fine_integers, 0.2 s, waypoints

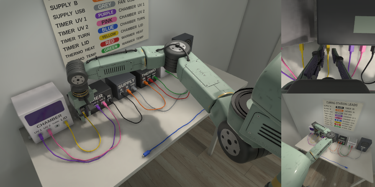R 781 225 56, 21 0 -98, 2 -100 0, 22. Base. Camera 156 394 647, 61 -48 -63, -63 -77 -3
78117,22541,5638,-31210,-246,-3346,2193,0,0,0

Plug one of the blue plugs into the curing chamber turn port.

77540,22425,7427,-31179,-586,-3346,2196,25,5,-1
